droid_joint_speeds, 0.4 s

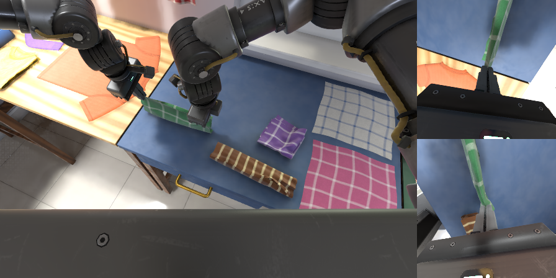R joints 100 -7 -113 102 -71 -7 130, 467 6 892, 23 -5 -97, 90 -36 23, 2. L joints 100 33 -117 105 -56 -6 48, 552 217 891, 20 -12 -97, -90 36 -23, 2. Torso joints 733. Base. Head 0 62. Camera 114 0 1410, 47 0 -88, 0 -100 0

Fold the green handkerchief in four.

[-0.13, -0.21, -0.09, 0.10, -0.07, -0.23, 0.33, 0.96, -0.15, 0.17, -0.04, 0.30, 0.11, -0.40, 0.02, 0.96, 0.006, 0.000, 0.000, 0.000, 0.00, 0.00]
